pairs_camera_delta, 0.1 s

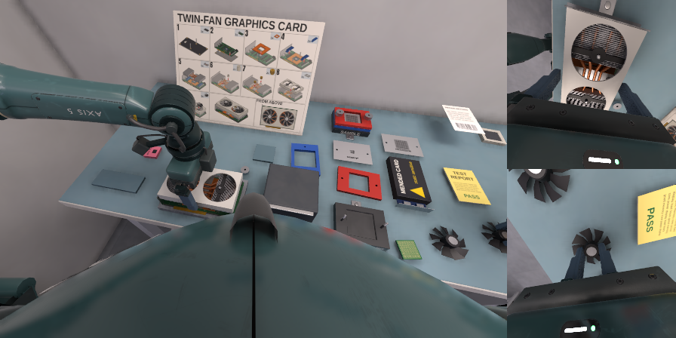R 564 145 455, 0 58 81, 20 -80 57, 26. L -122 34 487, 0 59 81, 20 -79 58, 108. Base. Head 0 54. Camera 478, 0 -58 -81

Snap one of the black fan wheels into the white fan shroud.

R: position x=+0 y=-6 z=-8 grip=-26 | L: position x=-1 y=-6 z=-8 | base forward=+0 left=+0 turn_left=+0.0
